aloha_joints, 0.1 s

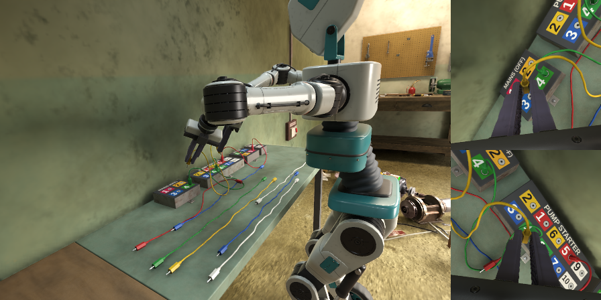R joints 105 -1 -106 88 -102 70 47, 514 92 171, 45 8 -89, 66 -70 27, 13. L joints 100 70 -105 124 -123 60 14, 524 280 173, 62 -7 -79, -62 -65 -43, 13. Torso joints 331. Base. Camera -111 942 450, 55 -79 -27, -83 -56 -7
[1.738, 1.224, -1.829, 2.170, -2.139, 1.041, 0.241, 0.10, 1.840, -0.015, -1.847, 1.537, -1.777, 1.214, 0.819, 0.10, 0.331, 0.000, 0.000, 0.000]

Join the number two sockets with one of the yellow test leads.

[1.782, 1.203, -1.871, 2.040, -1.963, 0.884, 0.166, 0.00, 1.801, 0.050, -1.838, 1.528, -1.860, 1.083, 0.834, 0.00, 0.327, 0.000, 0.000, 0.000]
